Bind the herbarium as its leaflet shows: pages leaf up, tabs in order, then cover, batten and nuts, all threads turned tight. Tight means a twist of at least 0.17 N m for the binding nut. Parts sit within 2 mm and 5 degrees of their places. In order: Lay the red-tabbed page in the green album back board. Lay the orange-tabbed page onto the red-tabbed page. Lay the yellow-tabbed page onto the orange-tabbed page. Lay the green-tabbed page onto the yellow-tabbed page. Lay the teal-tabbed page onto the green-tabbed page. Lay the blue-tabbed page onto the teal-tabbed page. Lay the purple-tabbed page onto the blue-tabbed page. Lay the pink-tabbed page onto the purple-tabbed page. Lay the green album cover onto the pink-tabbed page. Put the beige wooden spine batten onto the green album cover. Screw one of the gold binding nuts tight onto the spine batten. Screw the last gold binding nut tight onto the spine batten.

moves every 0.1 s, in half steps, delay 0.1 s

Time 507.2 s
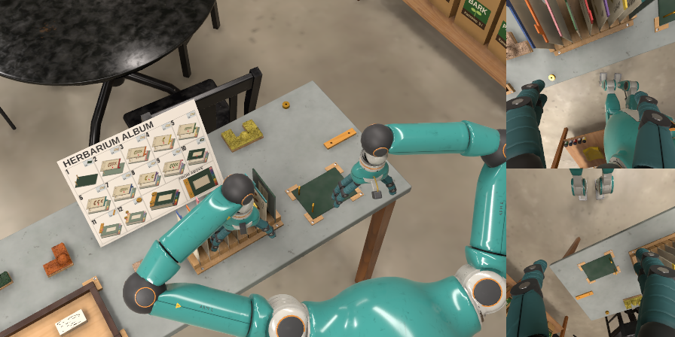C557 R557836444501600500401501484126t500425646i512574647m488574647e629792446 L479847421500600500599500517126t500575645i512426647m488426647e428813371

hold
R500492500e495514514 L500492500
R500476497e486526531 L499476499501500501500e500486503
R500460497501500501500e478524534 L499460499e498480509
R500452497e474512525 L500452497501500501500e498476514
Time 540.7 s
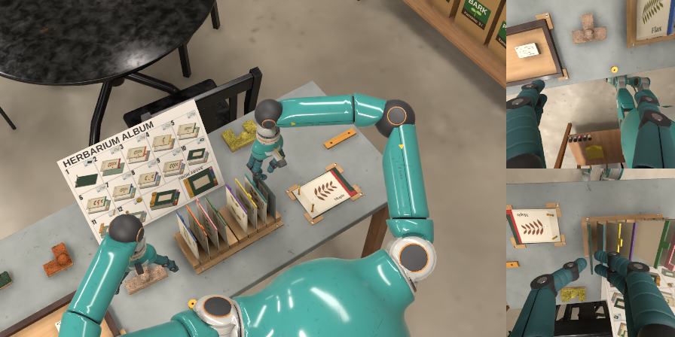C557 R491852474495600496415493447010t500486645i512513646m488513646e568790467 L419847396500600500595500532126t500575645i512426647m488426647e401795324

R412504442502500498500
R410504441502500498500
R410504441502500498500
R410506441502500498500
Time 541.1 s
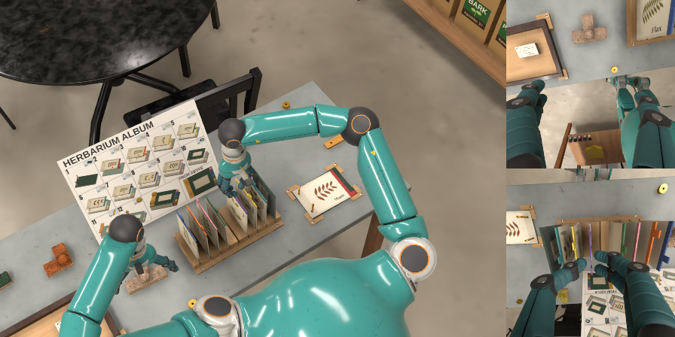C557 R471853461498600498415497447010t500486645i512513646m488513646e547790461 L419847396500600500595500532126t500575645i512426647m488426647e401795324

R412506442502500498500
R421508447502500498500
R436510458502500498500
R459518475
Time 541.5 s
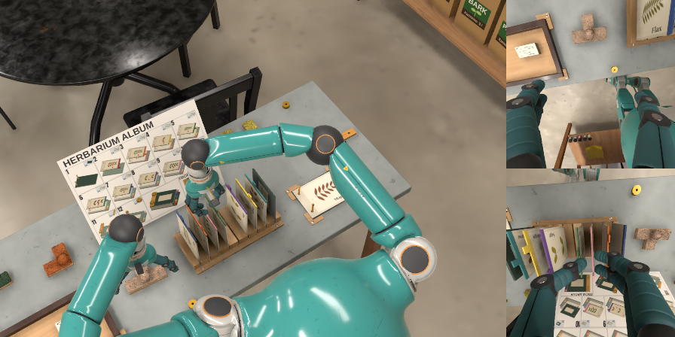C557 R452854448500600499415500447010t500486645i512513646m488513646e526793450 L419847396500600500595500532126t500575645i512426647m488426647e401795324

R483524489
R496518499
hold
R500500500
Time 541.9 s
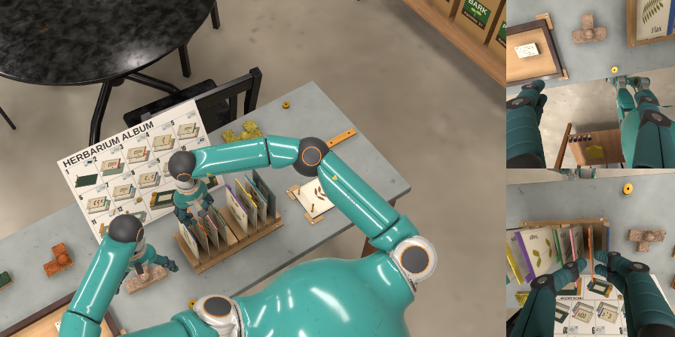C557 R446858445501600500415500447010t500486645i512513646m488513646e520796446 L419847396500600500595500532126t500575645i512426647m488426647e401795324

hold
hold
R504482503
R509466507
R533468521
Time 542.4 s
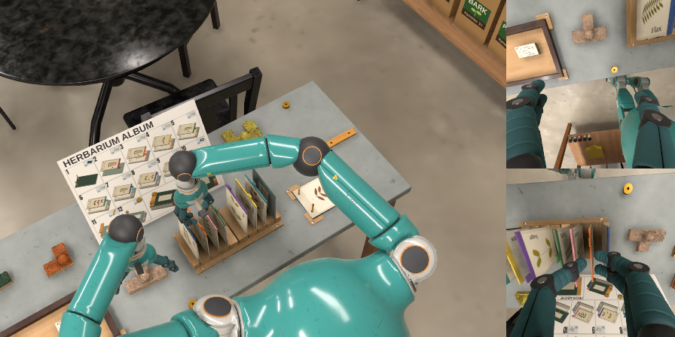C557 R447857445500600500415500447010t500486645i512513646m488513646e521795446 L419847396500600500595500532126t500575645i512426647m488426647e401795324

R561480540
R579490553
R588496556
R590500559
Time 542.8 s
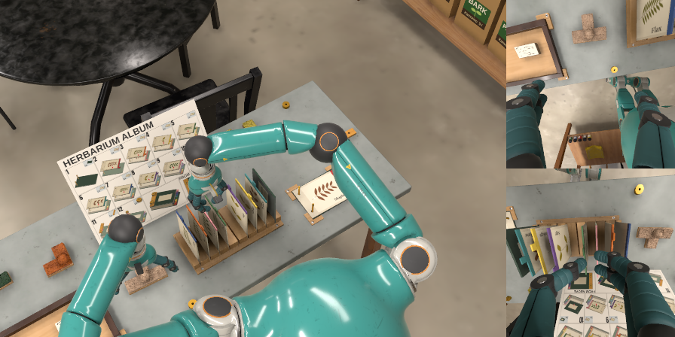C557 R458852453500600500415500447010t500486645i512513646m488513646e533790454 L419847396500600500595500532126t500575645i512426647m488426647e401795324

R588500558e585488538
R588498558e584488529
R590498557
R591504555
